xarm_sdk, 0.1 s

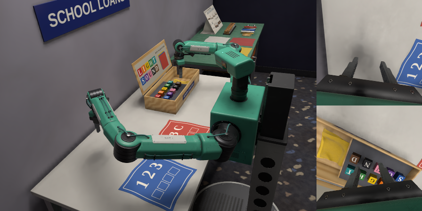R 523 -441 188, 0 0 -100, -59 81 0, 50. L 683 263 154, 0 0 -100, -100 2 0, 60. Base. Camera -90 1128 961, 39 -76 -52, -91 -42 -7
right.set_servo_cartesian([523.2, -441.2, 187.6, -179.9, -0.1, -144.2])
right.set_gripper_position(388)
left.set_servo_cartesian([682.7, 263.0, 153.7, 179.8, 0.2, -90.9])
left.set_gripper_position(465)
base.move(0.0, 0.0, 0.0)

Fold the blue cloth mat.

right.set_servo_cartesian([510.2, -409.8, 191.2, -179.9, -0.1, -135.2])
left.set_servo_cartesian([682.7, 263.1, 153.7, 179.9, 0.1, -90.9])
base.move(0.0, -0.1, 0.0)
